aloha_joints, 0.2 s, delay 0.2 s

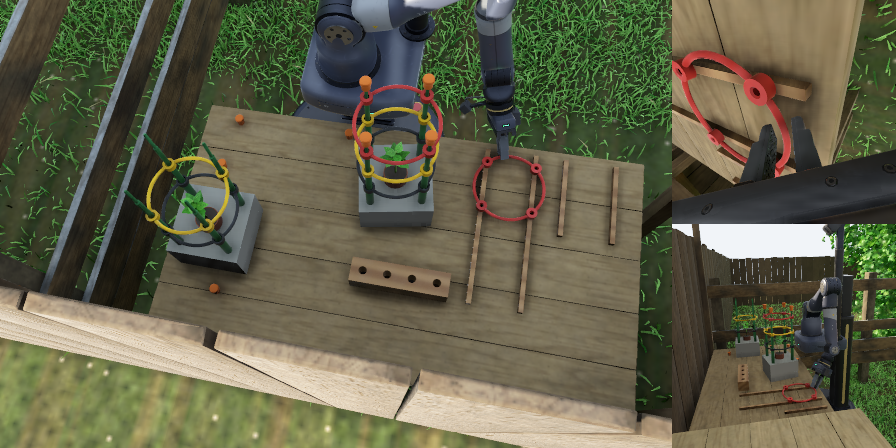R joints -92 66 102 -97 32 78, 163 422 682, 51 26 -82, -79 -22 -57, 19. Torso joints 469. Base. Camera 898 245 2087, -31 -14 -94, -20 98 -8
[-1.601, 1.149, 1.776, -1.698, 0.551, 1.363, 0.17, 0.469, 0.000, 0.000, 0.000]

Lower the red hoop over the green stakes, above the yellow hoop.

[-1.586, 1.173, 1.759, -1.725, 0.549, 1.378, 0.17, 0.469, 0.000, 0.000, 0.000]
